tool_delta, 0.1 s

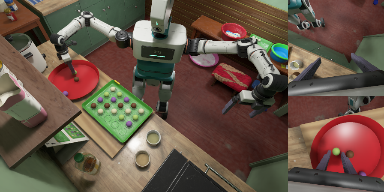R -490 900 787, 0 100 0, 50 0 -87, 44. L 504 718 360, 0 100 0, 99 0 -12, 128. Base. Camera 989, 3 85 53, 100 -4 0

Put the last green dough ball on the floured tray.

R502499520 L500500500 B500500500
